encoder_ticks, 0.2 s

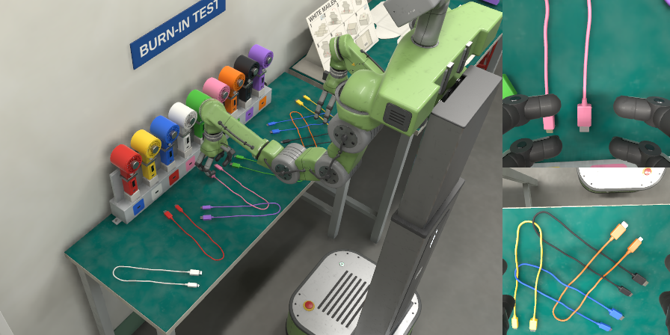R joints -3 -61 94 85 105 165 18, 341 -184 187, 0 0 -100, 0 100 0, 126, tips 18 -74 147, 18 74 147, -18 74 147, -18 -74 147. L joints 1 9 37 58 130 134 34, 552 210 59, -3 1 -100, 9 100 0, 38, tips 18 27 131, 18 -27 131, -18 -27 131, -18 27 131. Torso joints 742. Base. Camera -351 1248 1531, 40 -55 -73, -79 -61 3
2015,1348,3123,3018,3245,3920,2254,126,18,-74,147,18,74,147,-18,74,147,-18,-74,147,2063,2156,2466,2707,3524,3577,2430,38,18,27,131,18,-27,131,-18,-27,131,-18,27,131,742,0,0,2048

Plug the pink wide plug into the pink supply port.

2015,1348,3123,3017,3245,3920,2254,126,18,-74,147,18,74,147,-18,74,147,-18,-74,147,2075,2163,2428,2714,3577,3534,2458,29,18,22,131,18,-22,131,-18,-22,131,-18,22,131,742,0,0,2048
